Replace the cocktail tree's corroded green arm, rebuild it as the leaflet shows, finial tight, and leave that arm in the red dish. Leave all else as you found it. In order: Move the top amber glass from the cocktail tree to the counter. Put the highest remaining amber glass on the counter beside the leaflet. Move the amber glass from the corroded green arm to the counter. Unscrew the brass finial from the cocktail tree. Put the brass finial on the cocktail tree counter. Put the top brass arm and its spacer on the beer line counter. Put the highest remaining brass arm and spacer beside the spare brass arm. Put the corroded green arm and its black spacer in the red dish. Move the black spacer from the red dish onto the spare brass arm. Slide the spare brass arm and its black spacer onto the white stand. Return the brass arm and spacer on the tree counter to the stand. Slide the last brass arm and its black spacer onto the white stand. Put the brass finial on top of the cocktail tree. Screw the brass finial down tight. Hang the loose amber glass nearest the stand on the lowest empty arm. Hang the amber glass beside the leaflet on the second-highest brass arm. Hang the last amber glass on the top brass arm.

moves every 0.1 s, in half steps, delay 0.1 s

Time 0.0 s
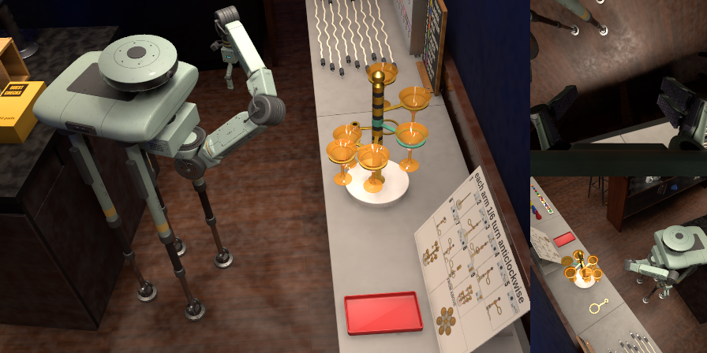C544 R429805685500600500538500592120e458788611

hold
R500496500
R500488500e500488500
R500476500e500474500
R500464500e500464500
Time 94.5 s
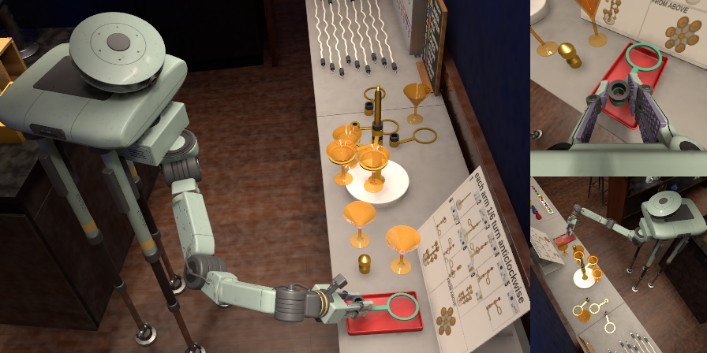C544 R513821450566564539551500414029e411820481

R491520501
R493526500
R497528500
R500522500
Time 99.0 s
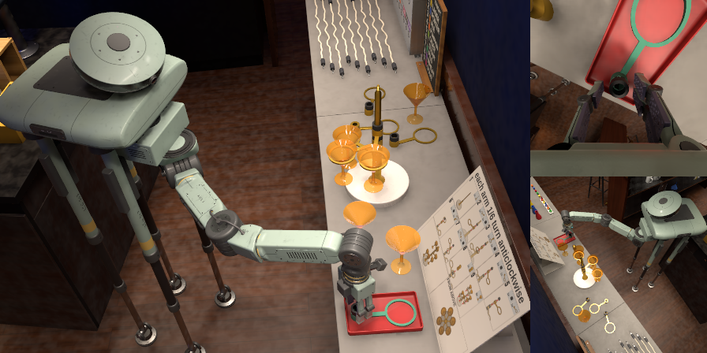C544 R511826450500600500551500414048e432787487

hold
R500500500500500500460
R500500500500500500460
R500500500500500500460
R500500500500500500460
R500500500500500500462
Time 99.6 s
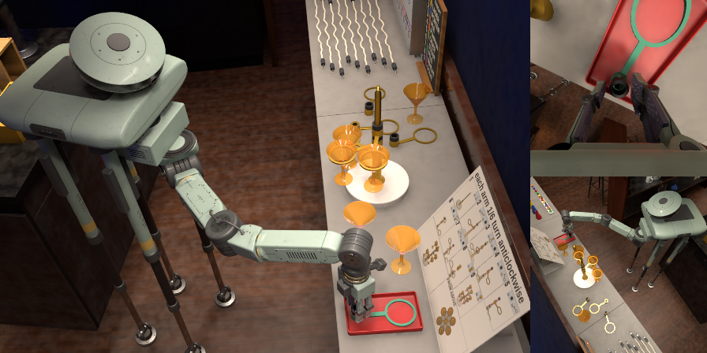C544 R511826450500600500551500414033e432787487

hold
hold
hold
hold
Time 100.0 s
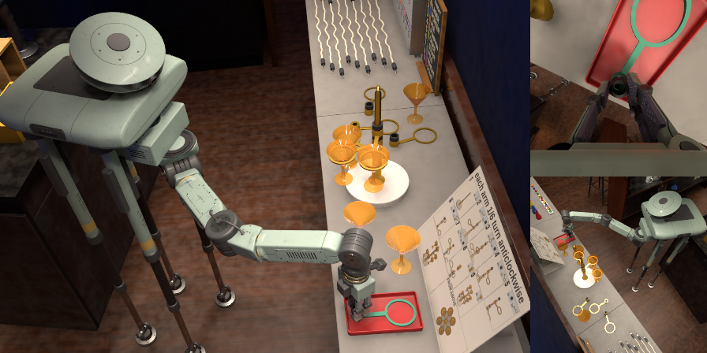C544 R511826450500600500551500414028e432787487

hold
R500492500
R502476499
R500466500
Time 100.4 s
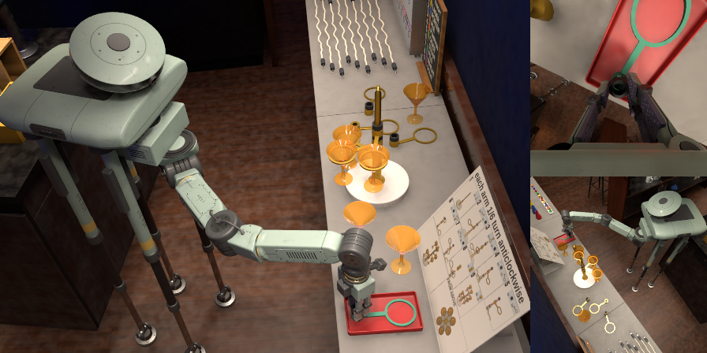C544 R511824450500600500551500414028e433786488

R500466500
R500476500
R500488500
hold
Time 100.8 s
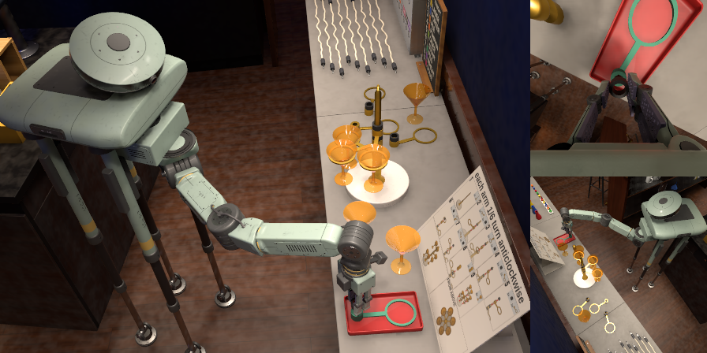C544 R511818450500600500551500414028e434783489

hold
hold
R492494513494500495500e460498479
R482488526489500488500e423492462
